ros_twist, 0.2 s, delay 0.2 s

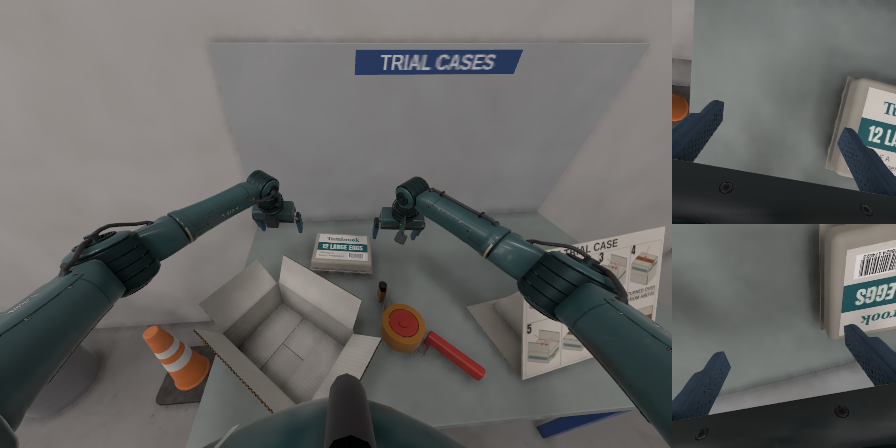R 655 -156 145, 35 0 -94, 0 100 0, 110. L 670 202 151, 37 0 -93, -2 -100 -1, 110. Base. Camera 116 4 607, 79 3 -62, 4 -100 0

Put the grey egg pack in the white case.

right_twist: {linear: {x: 0.029, y: -0.036, z: -0.115}, angular: {x: -0.04, y: -0.03, z: -0.11}}
right_gripper: {position: 0.110}
left_twist: {linear: {x: 0.015, y: -0.056, z: -0.122}, angular: {x: 0.00, y: 0.00, z: -0.04}}
left_gripper: {position: 0.110}
cmd_vel: {linear: {x: 0.000, y: 0.000}, angular: {z: 0.00}}
